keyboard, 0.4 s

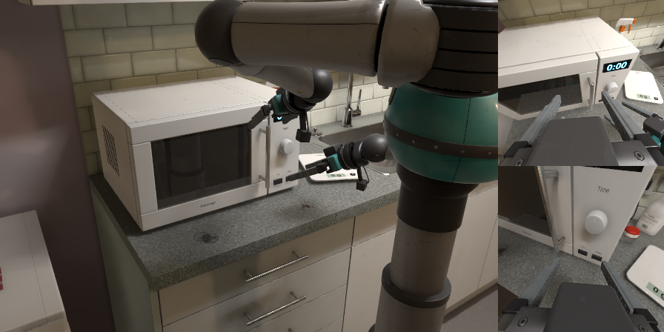R 144 470 1040, -70 50 51, 60 2 80, 80. L 47 300 958, -34 56 75, 91 0 41, 80. Camera 573, 0 40 92, 100 0 0

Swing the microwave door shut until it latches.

esc
